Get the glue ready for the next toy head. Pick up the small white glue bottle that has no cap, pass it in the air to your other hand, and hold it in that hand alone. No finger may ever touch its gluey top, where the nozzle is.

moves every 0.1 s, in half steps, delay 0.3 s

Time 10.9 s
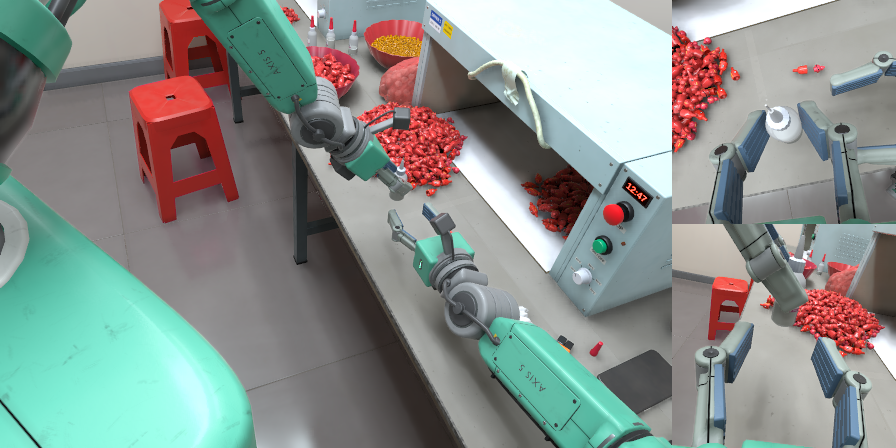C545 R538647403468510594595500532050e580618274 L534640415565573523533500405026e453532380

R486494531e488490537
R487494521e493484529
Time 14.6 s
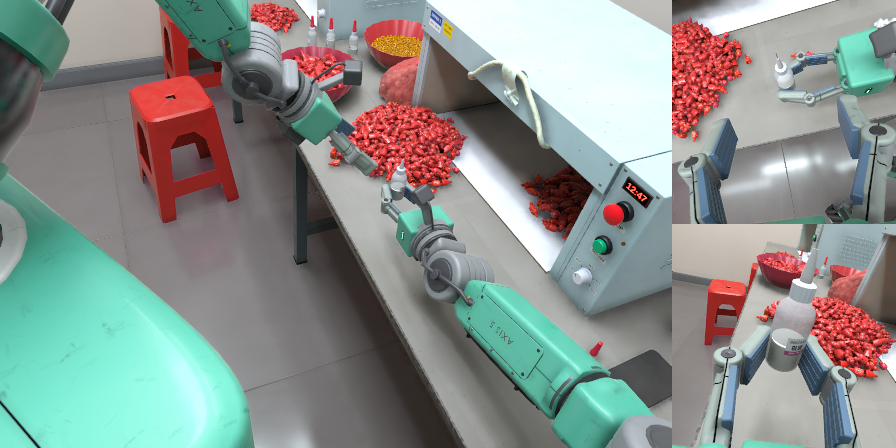C545 R533647416468510594595501532021e575617287 L515619408565572523533500406080e436510371

hold
hold
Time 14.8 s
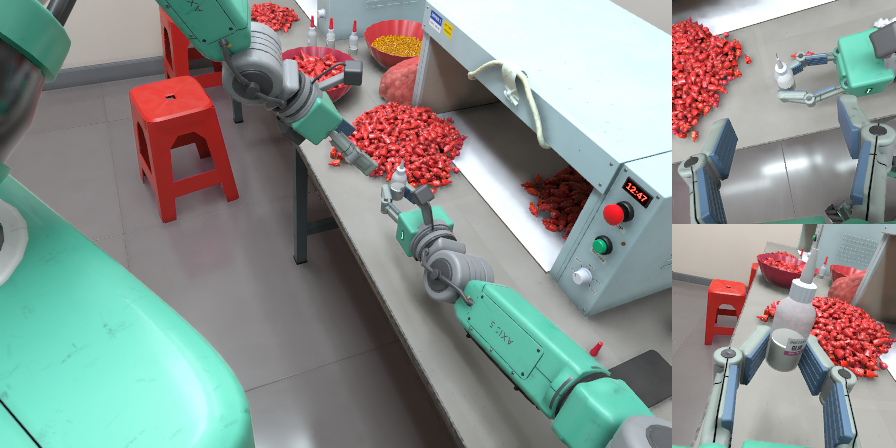C545 R533647416468510594595501532021e575617287 L515619409565573523533500405080e436510371

hold
hold
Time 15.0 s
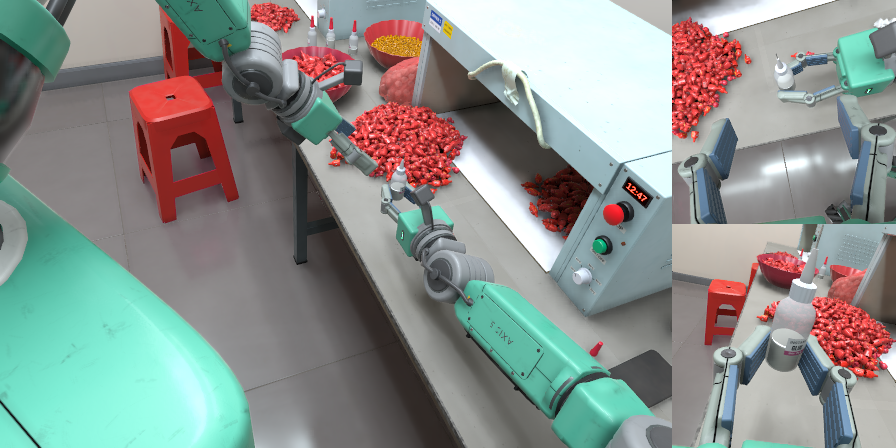C545 R533647416468510594595501532021e575617287 L515619409565573523533500405080e436510371

hold
hold
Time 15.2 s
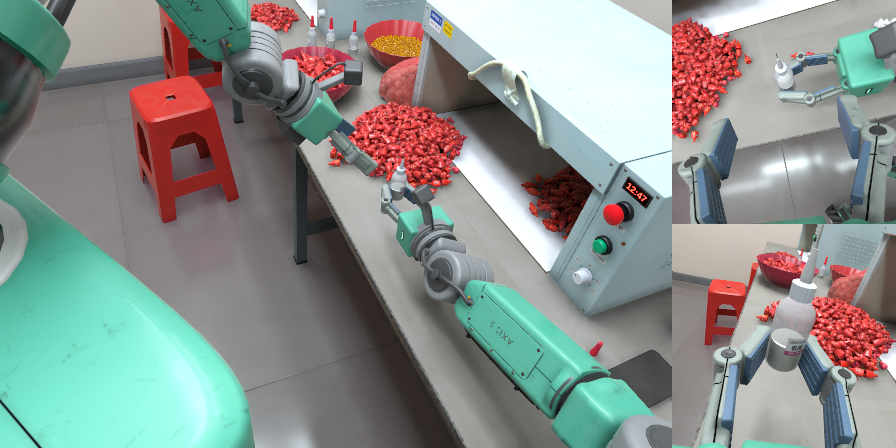C545 R533647416468510594595501532021e575617287 L515619409565573523533500405080e436510371

hold
hold
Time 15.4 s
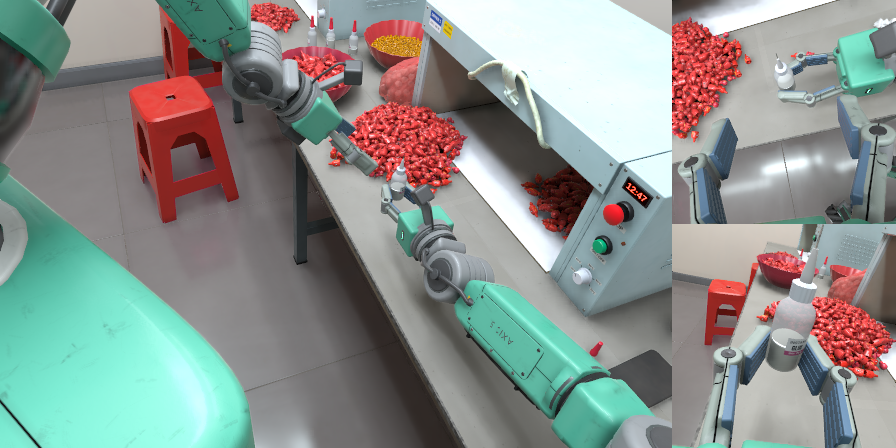C545 R533647416468510594595501532021e575617287 L515619409565573523533500405080e436510371

done
